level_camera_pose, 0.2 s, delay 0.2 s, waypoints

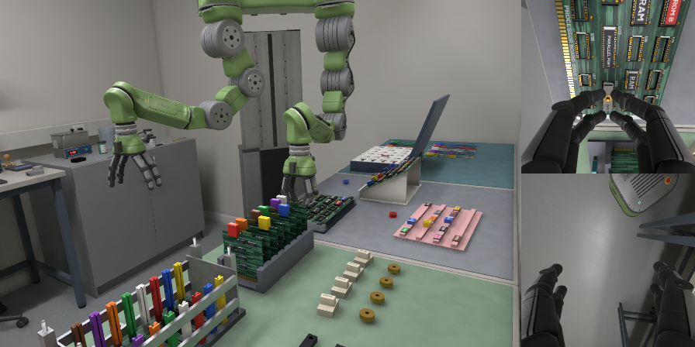R -400 285 1059, 0 100 0, 92 0 -38, 126, tips 18 -74 147, 18 74 147, -18 74 147, -18 -74 147. L 92 371 1015, -4 100 -6, 83 0 -56, 6, tips 18 11 146, 18 -11 146, -18 -10 147, -18 10 146. Base. Camera 425, -2 26 97, 100 6 0
R400571515500600500592500462126t500500500i500500500m500500500r500500500 L523593504496600494583500444006t500500500i500500500m500500500r500500500 B500500500

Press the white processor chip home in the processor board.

R400571515501600500593500462126 L524595505500600500583500444000t500494500i500506500m500505500r500494500
